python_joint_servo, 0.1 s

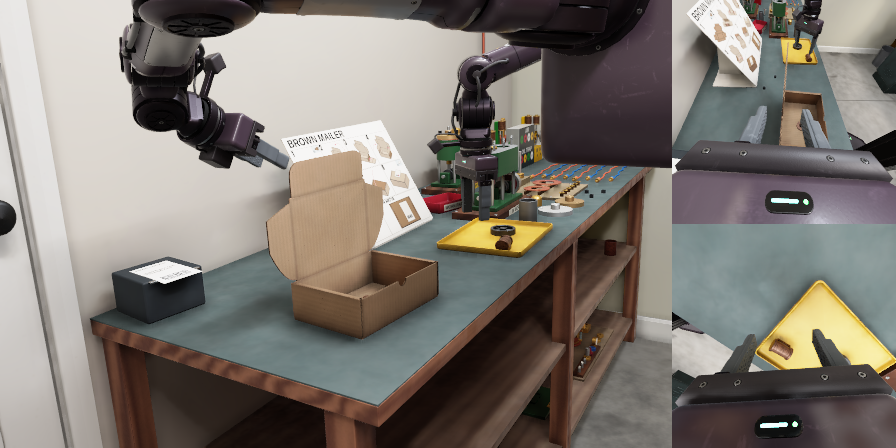R joints 101 66 -120 97 -69 2 69, 456 -376 96, 0 1 -100, 78 -62 0, 75. L joints 99 58 -108 91 -32 50 56, 546 129 274, 0 -87 -50, -100 1 0, 46. Torso joints 763. Base. Camera -139 782 397, 63 -74 -24, -77 -64 -6
right.servo_j([1.761, 1.147, -2.095, 1.699, -1.206, 0.035, 1.208])
right.gripper.move(0.075)
left.servo_j([1.721, 1.006, -1.887, 1.584, -0.564, 0.872, 0.986])
left.gripper.move(0.046)
torso.move(0.763)
base.move(0.000, 0.000, 0.000)

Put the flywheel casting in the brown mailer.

right.servo_j([1.792, 1.189, -2.136, 1.584, -1.203, 0.080, 1.127])
left.servo_j([1.725, 1.006, -1.886, 1.585, -0.568, 0.873, 0.988])
torso.move(0.761)
